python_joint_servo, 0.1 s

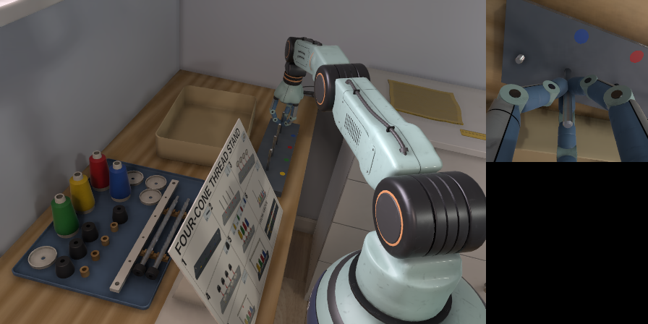R joints 68 81 22 7 73 -149, 259 -669 70, 4 0 -100, 20 98 0, 1, tips 0 -7 145, 7 4 146, -9 5 146. Torso joints 305. Base. Camera 185 462 751, 13 -78 -61, -96 -24 10
arm.servo_j([1.188, 1.419, 0.392, 0.130, 1.280, -2.593])
arm.gripper.move(0.001)
arm.move_thumb(0.000, -0.007, 0.145)
arm.move_index(0.007, 0.004, 0.146)
arm.move_middle(-0.009, 0.005, 0.146)
torso.move(0.305)
base.move(0.000, 0.000, 0.000)

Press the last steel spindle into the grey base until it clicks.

arm.servo_j([1.186, 1.458, 0.341, 0.129, 1.293, -2.590])
arm.gripper.move(0.016)
arm.move_thumb(-0.001, 0.010, 0.133)
arm.move_index(-0.017, -0.008, 0.128)
arm.move_middle(0.016, -0.009, 0.127)
